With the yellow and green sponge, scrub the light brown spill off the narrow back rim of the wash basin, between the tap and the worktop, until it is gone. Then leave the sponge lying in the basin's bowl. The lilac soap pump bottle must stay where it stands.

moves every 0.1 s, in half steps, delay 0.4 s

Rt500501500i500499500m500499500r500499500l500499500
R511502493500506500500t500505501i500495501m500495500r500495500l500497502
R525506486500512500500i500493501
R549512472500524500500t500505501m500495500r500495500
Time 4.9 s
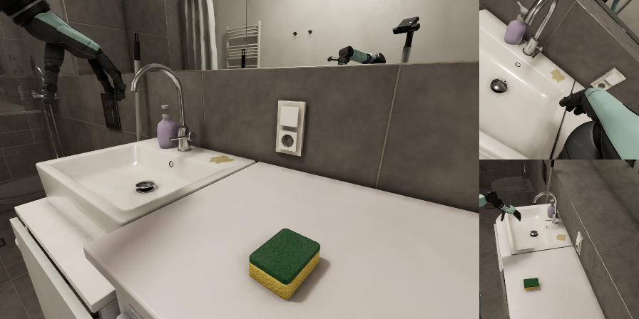C518 R425504370500600500560500580096t515488623i521606624m504606625r487607622l472604602e388464253

R573518460500536500500t500504501i500498500m500499500r500497500l500497502
R591520449500546500500t500510502i500497501m500498500
R598522446500548500500t500501500i500501500m500498500
R597522444500550500500i500501500
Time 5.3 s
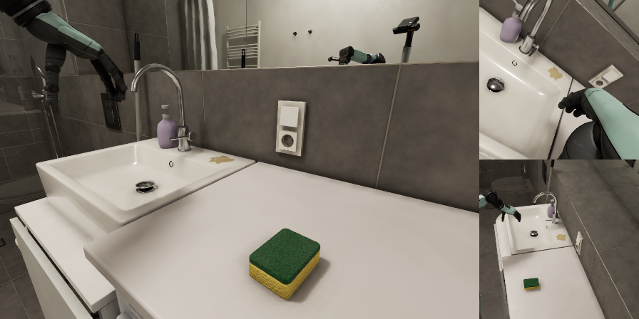C518 R427505369500600500562500579094t515492624i521600625m504602625r488602622l472602604e387465253

R597524444500550500500
R597524444500550498500
R599524443500550498500
R600522445498548499500e486522551
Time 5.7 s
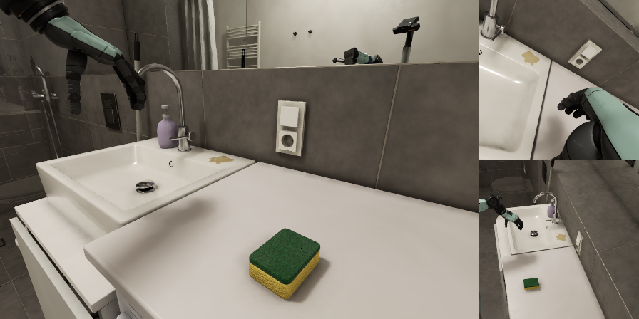C518 R442508360499600500580500560085t515498625i521598626m504599625r488600622l472599605e383467254

R599522443498548500500
R598522446498550500500
R597524444500550500500
R598524446500550498500
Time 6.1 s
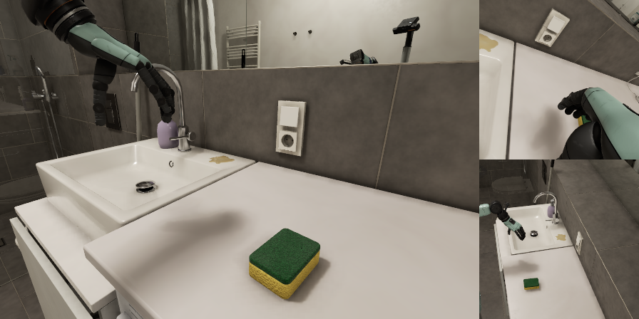C518 R459512351500600501594500534088t515496624i521599626m504599625r488600622l472599605e380471259

R597524444500550498500
R592522447500550498500
R583522453500550500500
R571522460500546500500
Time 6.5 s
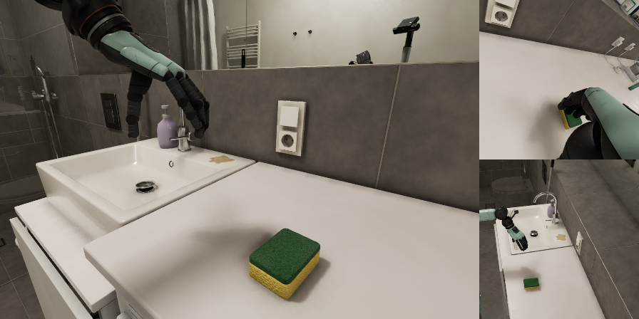C518 R475516342499600500600501506088t515496624i521599626m504599625r488600622l472599605e379473269

R561522465500542500500
R565530464500540500500e532522573
R576542457500538500500
R587554452500540500500
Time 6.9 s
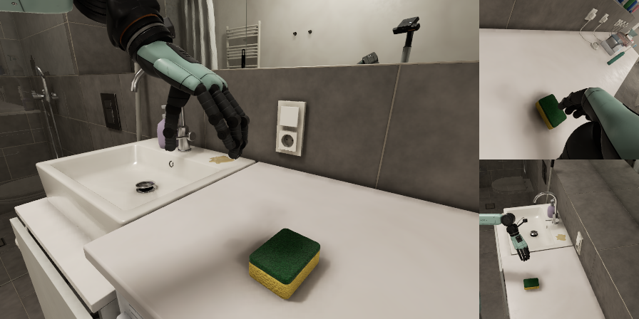C518 R489519334500600500598500480088t515496624i521599626m504599625r488600622l472599605e383475281

R590564447498542499500
R580562456500540498500
R561554465500536498500
R539536476500524500500
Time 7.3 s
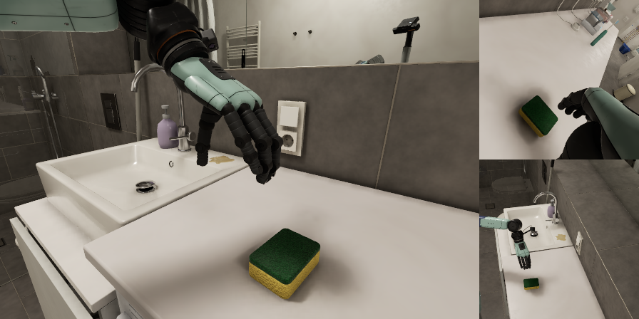C518 R502525326500600500589501455088t515496624i521599626m504599625r488600622l472599605e388478293

R520520487
hold
hold
hold
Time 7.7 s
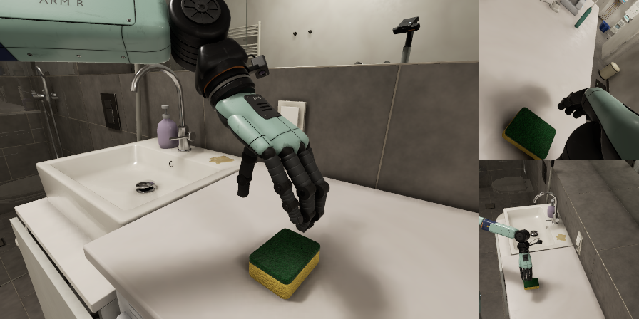C518 R515535319500600500577500436088t515496624i521599626m504599625r488600622l472599605e399482306

R503512503t500504500i500496500m500495500r500495500l501498501
R508526506
R513548509t500502500i500498500m500499500l500497502
R513564509t500507501i500497500m500498500
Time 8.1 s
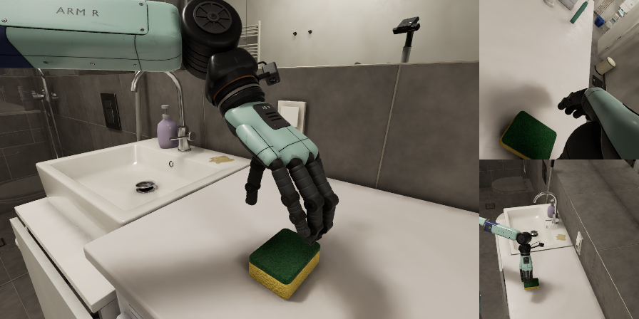C518 R516537318500600500575500434088t515496624i521599626m504599625r488600622l472599605e401483309

R510572508t499500500i500501500m500499500
R505570505t500506500i500498500m500498500
R502560501t500510500i500495500m500497500
R500548500t501512500i500493500m500496500
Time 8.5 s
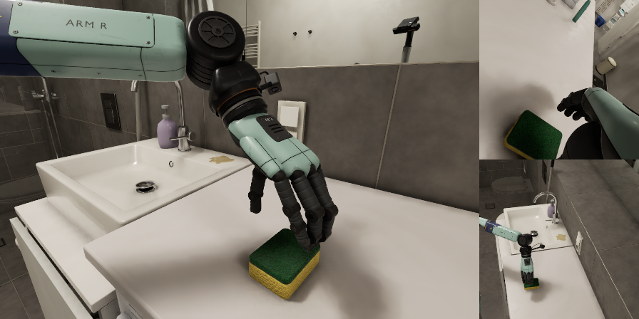C518 R518542319500600500575500434081t515499625i521595626m504595625r488595622l472596607e402484310

R502530500t500494500i500502500m500501500
hold
Rt500489499
R500500500t500496499
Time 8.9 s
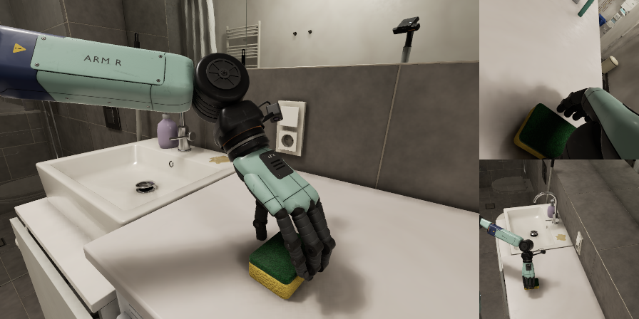C518 R519553320500600500575500434068t515508625i521591626m504592625r488595622l472595607e403488314

hold
hold
Rt500512500i500490500m500488500r500488500l501489502
Rt500513500
